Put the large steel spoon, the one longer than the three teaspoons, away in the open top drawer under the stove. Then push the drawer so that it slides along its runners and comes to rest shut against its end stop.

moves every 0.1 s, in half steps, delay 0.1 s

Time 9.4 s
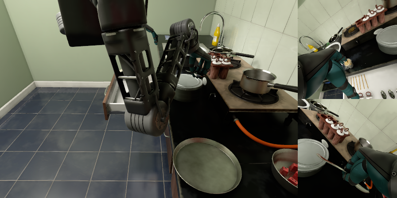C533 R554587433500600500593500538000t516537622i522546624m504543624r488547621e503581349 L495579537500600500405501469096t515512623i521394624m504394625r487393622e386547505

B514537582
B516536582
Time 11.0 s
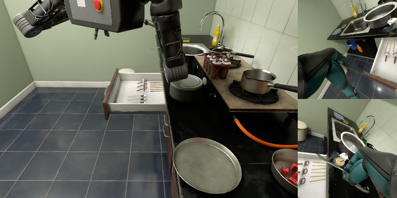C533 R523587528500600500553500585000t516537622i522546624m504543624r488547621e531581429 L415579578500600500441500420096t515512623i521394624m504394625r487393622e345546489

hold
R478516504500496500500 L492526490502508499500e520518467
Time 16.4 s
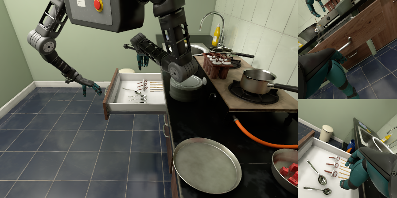C533 R489618525500600500524500597046t515517624i521577625m504577626r487578622e539578428 L397673529518598500402518499096t515512623i521394624m504394625r487393622e366563473

L517502500
L537502502499502498500
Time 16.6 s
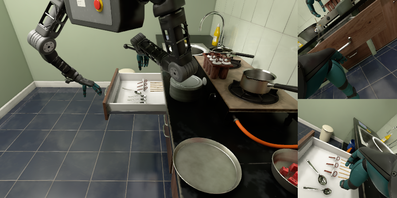C533 R489618525500600500524500597046t515517624i521577625m504577626r487578622e539578428 L397673529518598500402518499096t515512623i521394624m504394625r487393622e366563473

L563502503500502494500
L580502505501502491500
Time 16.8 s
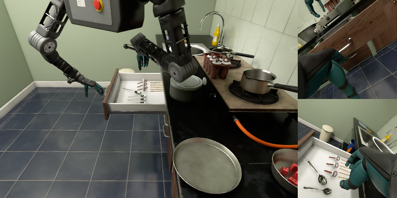C533 R489618525500600500524500597046t515517624i521577625m504577626r487578622e539578428 L402673529519598500402519500096t515512623i521394624m504394625r487393622e367564473

L595504504501504491500e511514513
L616506502499504492500m500493499e513516519
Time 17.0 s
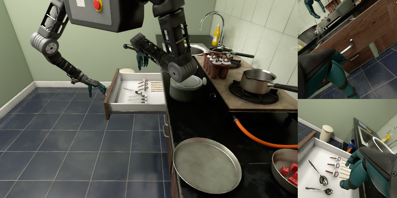C533 R488618525499600500524500597046t515517624i521577625m504577626r487578622e539578428 L412674530522597500403522501096t515512623i521394624m504400627r487393622e369566474

L625506503499504492500m500491498e524522519
L622504502501504491500m500491498e522520526
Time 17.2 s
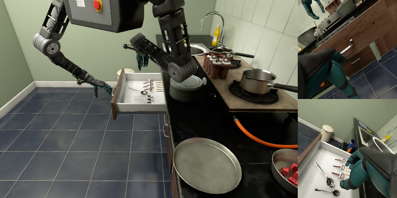C533 R489618525500600500524500597046t515517624i521577625m504577626r487578622e539578428 L425674530525597499403525502096t515512623i521394624m504398627r487393622e372569476

L617502504501504491500m500491498e523522528
L612502504499504492500m501492498e533526526
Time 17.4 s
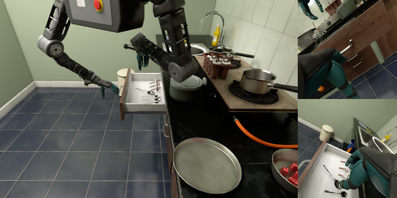C533 R489618525500600500524500597046t515517624i521577625m504577626r487578622e539578428 L436675530528596499404528503096t515512623i521394624m504396626r487393622e374571479

L615502505500504489500m501492497e533526533
L617502504500504489500m500491497e538524535
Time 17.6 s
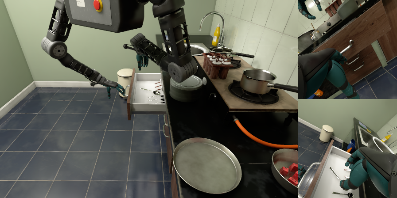C533 R489618525500600500524500597046t515517624i521577625m504577626r487578622e539578428 L448675531531595499405531504096t515512623i521394624m504396626r487393622e378574482

L617502504500504489500e540524539
L616500502500504489500e541524543
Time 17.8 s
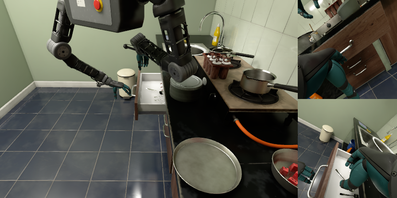C533 R489618525500600500524500597046t515517624i521577625m504577626r487578622e539578428 L456676531533594498406533505096t515512623i521394624m504396626r487393622e380575484

L617500504500506489500m500491497e543522548
L615500505500506489500m501491497e549520552
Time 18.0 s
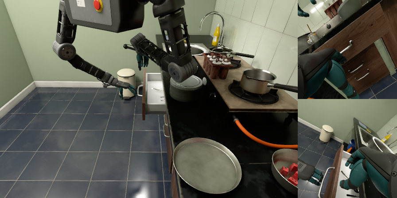C533 R489618525500600500524500597046t515517624i521577625m504577626r487578622e539578428 L471676531537593497407537507096t515512623i521394624m504395625r487393622e387579491

L615500505500504489500m501490497e558518549
L612500504499504492500
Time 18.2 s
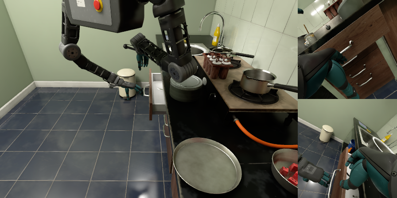C533 R489618525500600500524500597046t515517624i521577625m504577626r487578622e539578428 L482677532540592497409540508096t515512623i521394624m504395625r487393622e393581497

L608498503499504492500
L603498503499504492500
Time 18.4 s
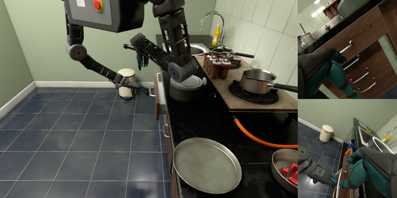C533 R489618525500600500524500597046t515517624i521577625m504577626r487578622e539578428 L493677532542591495410542509096t515512623i521394624m504394625r487393622e401582500

L592498502501504491500
L584498503501502491500
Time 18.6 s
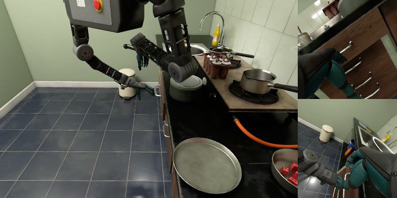C533 R489618525500600500524500597046t515517624i521577625m504577626r487578622e539578428 L502678532544589495411545510096t515512623i521394624m504393625r487393622e409583502

L575498502499502492500
L567498503m500492498
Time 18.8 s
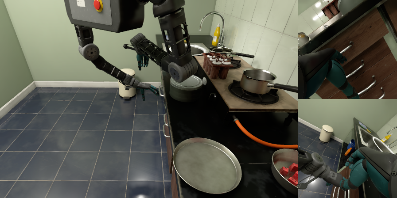C533 R489618525500600500524500597046t515517624i521577625m504577626r487578622e539578428 L508678532546589495412547510096t515512623i521394624m504393625r487393622e413583503

L558496502501502496500e553492528
L550496503501502496500m500493499e545490530
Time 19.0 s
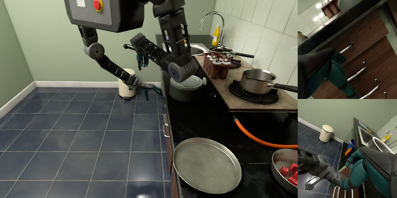C533 R489618525500600500524500597046t515517624i521577625m504577626r487578622e539578428 L515678532548588494413548510096t515512623i521394624m504392625r487393622e423582507

L541498502501502496500e540490528
L530498502m500496499
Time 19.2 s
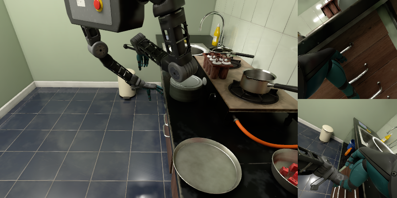C533 R489618525500600500524500597046t515517624i521577625m504577626r487578622e539578428 L519678533549587494414549511096t515512623i521394624m504389625r487393622e425581508

L517498500m499497499
Lm499497498
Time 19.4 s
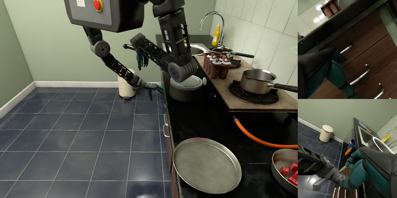C533 R488618525500600500524500597046t515517624i521577625m504577626r487578622e539578428 L520678533549587494414550511096t515512623i521394624m505392626r487393622e428580510

hold
Lm499495498
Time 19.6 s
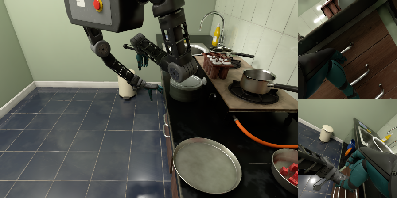C533 R489618525500600500524500597046t515517624i521577625m504577626r487578622e539578428 L520678533550587494414550511096t515512623i521394624m504394626r487393622e429580510

hold
hold
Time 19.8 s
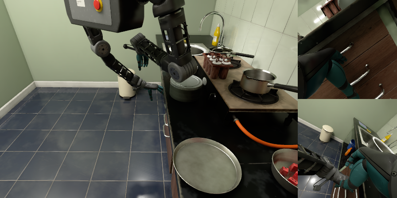C533 R489618525500600500524500597046t515517624i521577625m504577626r487578622e539578428 L520678533550587494414550511096t515512623i521394624m504395625r487393622e429580510

L496498501
L473498501m499493498e455508499
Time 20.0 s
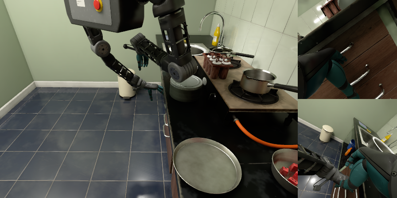C533 R489618525500600500524500597046t515517624i521577625m504577626r487578622e539578428 L520678533550586494414550511096t515512623i521394624m504394625r487393622e428581510

L441498500
L412502498m500499500
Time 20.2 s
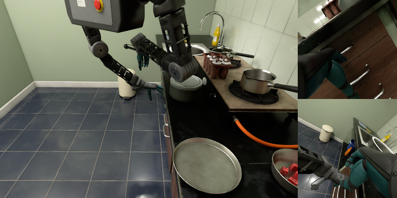C533 R490618525500600500524500597046t515517624i521577625m504577626r487578622e539578428 L517677533550586494414550511096t515512623i521394624m503390624r487393622e425581510

L407502496m501504501
L418502496
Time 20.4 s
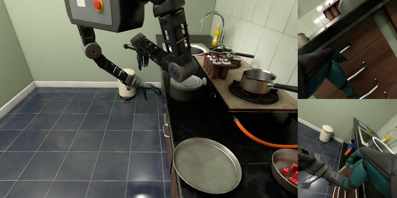C533 R489618525500600500524500597046t515517624i521577625m504577626r487578622e539578428 L507678533549587494414550511096t515512623i521394624m503389624r487393622e416582508

L431500498m500503501
L441500500
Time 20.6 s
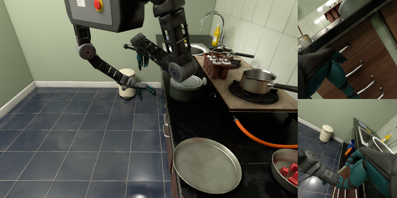C533 R489618525500600500524500597046t515517624i521577625m504577626r487578622e539578428 L499678532549587494414550511096t515512623i521394624m504392625r487393622e408582506

L458500501
hold
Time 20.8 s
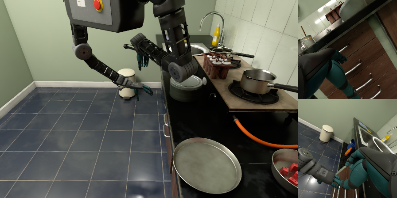C533 R489618525500600500524500597046t515517624i521577625m504577626r487578622e539578428 L493678532549587494414550511096t515512623i521394624m504393625r487393622e403582505

L498500501
hold
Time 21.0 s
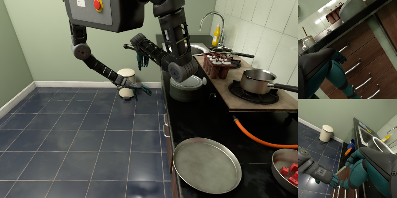C533 R489618525500600500524500597046t515517624i521577625m504577626r487578622e539578428 L492677532549587494414550511096t515512623i521394624m504393625r487393622e401582504

hold
hold
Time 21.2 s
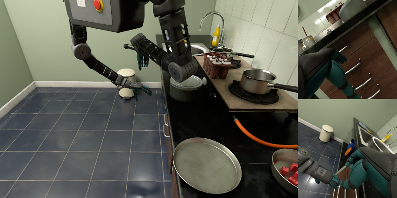C533 R489618525500600500524500597046t515517624i521577625m504577626r487578622e539578428 L492678532549587494414550511096t515512623i521394624m504393625r487393622e401582504

hold
hold
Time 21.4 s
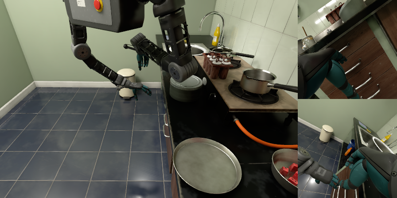C533 R489618525500600500524500597046t515517624i521577625m504577626r487578622e539578428 L492678532549587494414550511096t515512623i521394624m504393625r487393622e401582504

hold
hold
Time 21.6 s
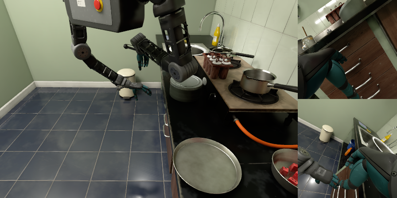C533 R489618525500600500524500597046t515517624i521577625m504577626r487578622e539578428 L492678532549587494414550511096t515512623i521394624m504393625r487393622e401582504

hold
hold
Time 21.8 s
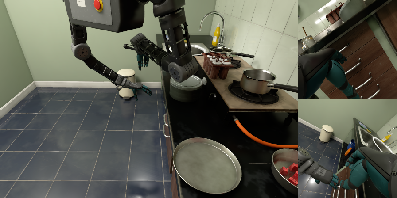C533 R489618525500600500524500597046t515517624i521577625m504577626r487578622e539578428 L492678532549587494414550511096t515512623i521394624m504393625r487393622e401582504

hold
hold
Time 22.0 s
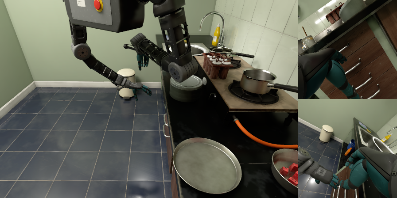C533 R489618525500600500524500597046t515517624i521577625m504577626r487578622e539578428 L492678532549587494414550511096t515512623i521394624m504393625r487393622e401582504

done
